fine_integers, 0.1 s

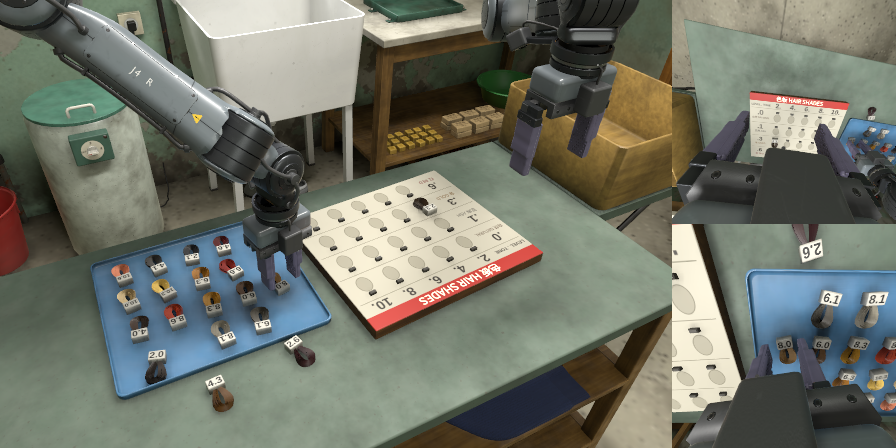R 209 -271 844, 0 0 -100, 19 -98 0, 38. L 388 62 1082, 0 0 -100, 0 -100 0, 94. Base. Camera 821 -481 1461, -70 35 -62, 45 89 1
20879,-27055,84355,31261,3074,-40,3806,38845,6225,108196,31414,-5,3,9400,0,0,0

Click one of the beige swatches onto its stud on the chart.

20813,-27016,84139,31249,3058,-25,3806,38831,6254,108179,31416,-7,3,9400,-8,8,0
